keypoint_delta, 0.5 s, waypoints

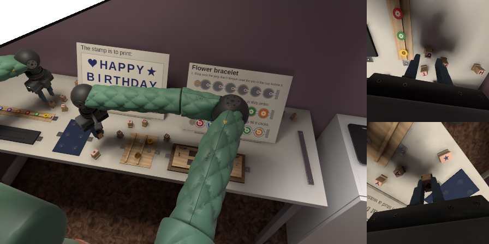R -326 841 621, -1 100 0, -69 0 -72, 17. L -603 854 833, 0 100 0, 36 0 93, 36. Camera 1724, 2 78 63, 100 -3 0

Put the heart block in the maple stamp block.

R628497480493499479504499524 L501501500
